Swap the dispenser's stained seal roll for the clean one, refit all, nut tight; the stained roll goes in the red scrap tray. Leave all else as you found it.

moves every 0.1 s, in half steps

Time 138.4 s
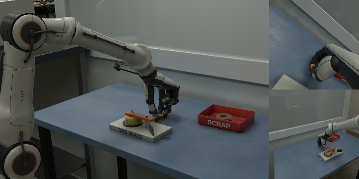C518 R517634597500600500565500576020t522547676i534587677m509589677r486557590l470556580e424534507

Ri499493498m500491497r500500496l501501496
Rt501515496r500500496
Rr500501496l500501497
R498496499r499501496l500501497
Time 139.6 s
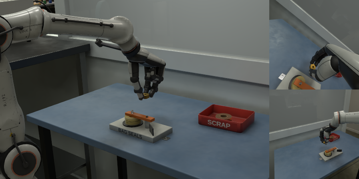C518 R501609584501600501566499575019t522547676i534587677m509588678r486560580l469560572e405532493

R423514434
R445524454496502503500
R472524475
R491518491
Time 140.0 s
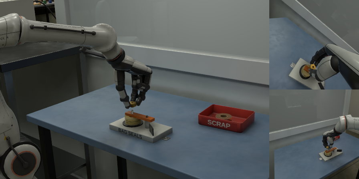C518 R491613576501600501567499574019t522547676i534587677m509588678r486561579l469560572e393535483

R498510499
R500506500
hold
hold
hold
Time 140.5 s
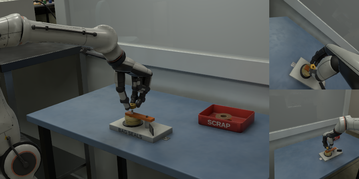C518 R491614576500600500567500574019t522547676i534587677m509588678r486561579l469560572e394535483

R499502497
R499504497
R499506497
R501508498
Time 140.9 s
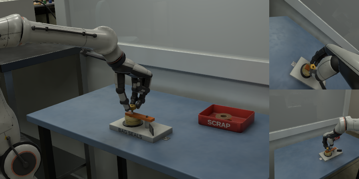C518 R491615576500600500567500574019t522547676i534587677m509588678r486561579l469560572e394535483

R500510500
R500510500
R500508500
R501506498
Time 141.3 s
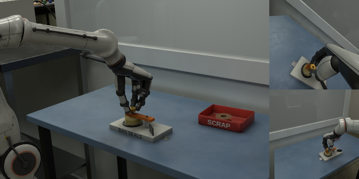C518 R491617576500600500567500574019t522547676i534587677m509588677r486561579l469560572e394535484

R501502498
hold
hold
R501502498500518500500t500519494i499492498m499490496
R501502498500536500500t500520494m499489496
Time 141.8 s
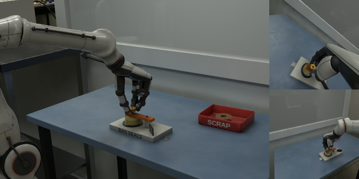C518 R491617576500600500571500571019t522547676i534587677m509588677r486561579l469560572e394535483

R500502500500544500500t501521493i498491497
R500502500500546500500
R501502498500550500500
R501502498498554499500
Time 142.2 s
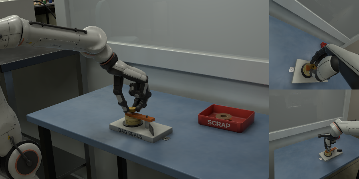C518 R491617576499600501593500537018t521548676i534587677m508587677r486561579l469560572e396535481

R501502498498560499500
R503502499498568499500
R503500499497578501500
R503500499497588501500
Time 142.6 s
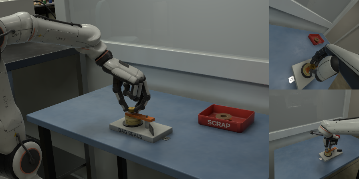C518 R491617576500600501599500484018t522547676i534587677m508587677r486561579l469560572e403533487

R502502496497598501500
R502500496497602501500
R502500496496606503500
R502502496498606504500
